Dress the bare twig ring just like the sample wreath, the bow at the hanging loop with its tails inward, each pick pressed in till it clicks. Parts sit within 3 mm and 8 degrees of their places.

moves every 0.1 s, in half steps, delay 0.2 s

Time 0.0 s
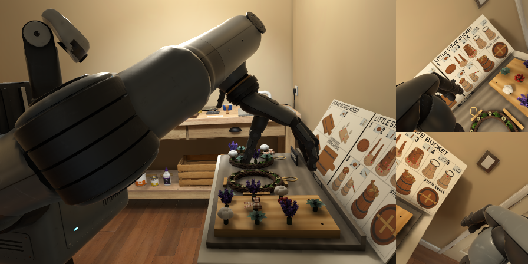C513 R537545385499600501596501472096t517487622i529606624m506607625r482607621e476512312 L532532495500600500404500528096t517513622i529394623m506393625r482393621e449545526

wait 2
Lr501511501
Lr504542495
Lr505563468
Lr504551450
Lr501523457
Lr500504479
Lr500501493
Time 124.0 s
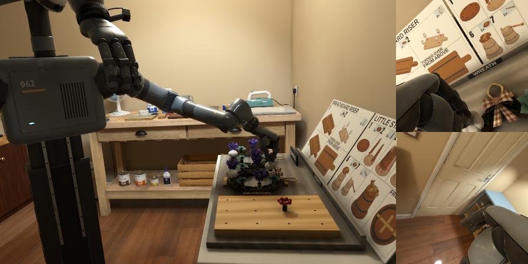C513 R461505399500600501556501417096t517487622i529606623m506607625r482607621e368472381 L563587512502600500401502489000t516455622i524447625m506452623r487460561e469533569

L498418508t500528503i502475501m500473503r500500505e502466514
L487412524t500535502i503473501m500471502r500500505e489470520
L480422545t500532502i502480500e473478525
L476438565500502502500t500516499i501487499m500486499e457486530
L473454579e445494530
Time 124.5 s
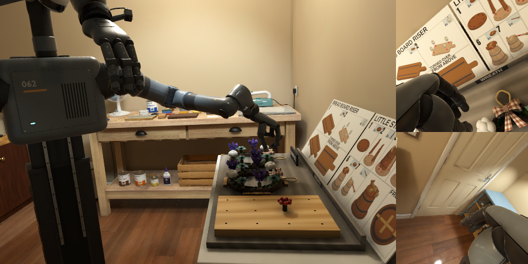C513 R462505399500600501556501417096t517487622i529606623m506607625r482607621e368472382 L562571516501600500401501489040t517481624i526424626m506425625r487460566e466526573

L469466587e437520520
L467474591e434542508
L465480591e438542502
L467486587e446534500
L471490581e454532496
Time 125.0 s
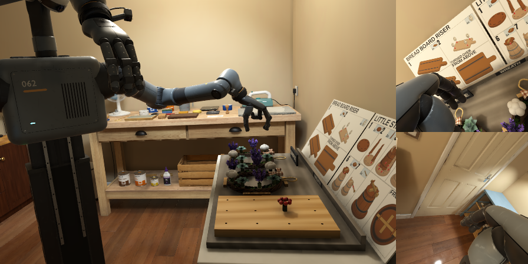C513 R462505399500600501556501417096t517487622i529606623m506607625r482607621e368472382 L554560541501600500400501490060t517491623i527415625m506415625r487460566e450532578

L476494567e464520497
L482498549e476512497
L489498530e488512494
L496500512
L500500502
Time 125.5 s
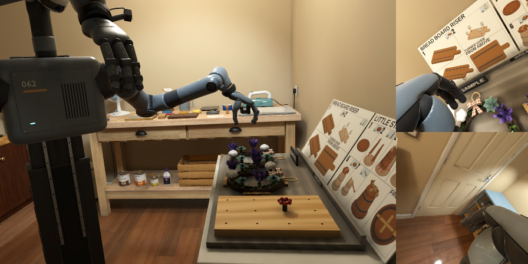C513 R462505399500600501556501417096t517487622i529606623m506607625r482607621e368472382 L548558557501600500400500490060t517491623i527415625m506415625r487460566e441538577

L500500500
hold
hold
hold
hold
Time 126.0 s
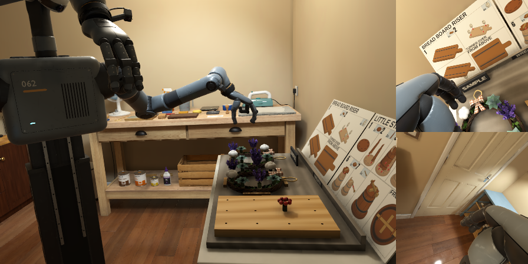C513 R462505399500600501556501417096t517487622i529606623m506607625r482607621e368472381 L548558557500600500400500490060t517491623i527415625m506415625r487460566e441538577

hold
hold
hold
hold
hold
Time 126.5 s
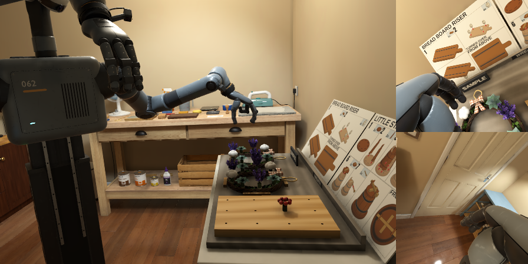C513 R462505399500600501556501417096t517487622i529606623m506607625r482607621e368472381 L548558557500600500400500490060t517491623i527415625m506415625r487460566e441538577

done
